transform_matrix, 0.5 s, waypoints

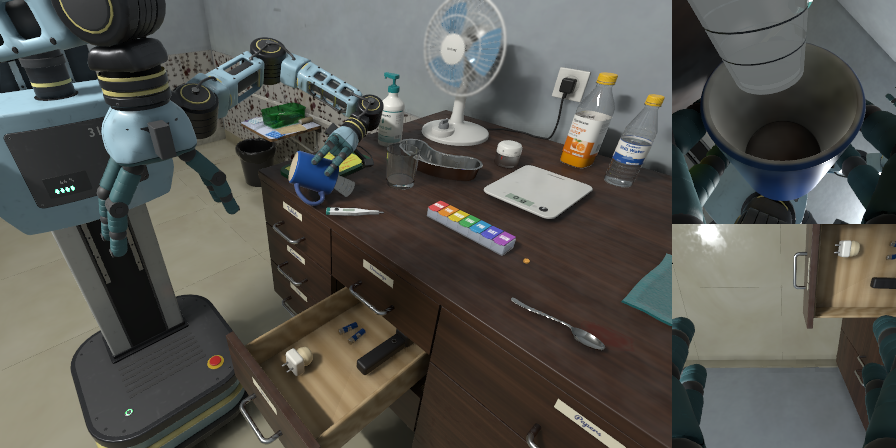R 505 36 977, 0 0 -100, 0 100 0, 112, tips 19 -66 131, 19 66 131, -19 66 131, -19 -66 131. L 275 415 829, 19 -90 -38, 73 -12 67, 69, tips 19 42 131, 19 -43 132, -19 -42 132, -19 42 132. Camera 921 -56 1222, -64 53 -56, 63 77 0
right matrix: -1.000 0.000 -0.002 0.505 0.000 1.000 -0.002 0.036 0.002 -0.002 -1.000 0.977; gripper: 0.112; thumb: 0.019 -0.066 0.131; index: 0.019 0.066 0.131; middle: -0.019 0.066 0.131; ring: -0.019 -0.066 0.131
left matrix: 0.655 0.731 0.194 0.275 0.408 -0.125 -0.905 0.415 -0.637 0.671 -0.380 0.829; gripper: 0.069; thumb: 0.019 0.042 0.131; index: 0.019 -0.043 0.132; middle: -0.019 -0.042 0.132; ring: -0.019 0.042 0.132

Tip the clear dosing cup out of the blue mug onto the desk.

right matrix: -1.000 0.000 -0.001 0.504 0.000 1.000 -0.001 0.036 0.001 -0.001 -1.000 0.977
left matrix: 0.580 0.799 0.160 0.281 0.288 -0.018 -0.957 0.425 -0.762 0.601 -0.240 0.828; gripper: 0.054; thumb: 0.019 0.012 0.125; index: 0.019 0.003 0.119; middle: -0.019 0.004 0.118; ring: -0.019 -0.003 0.119
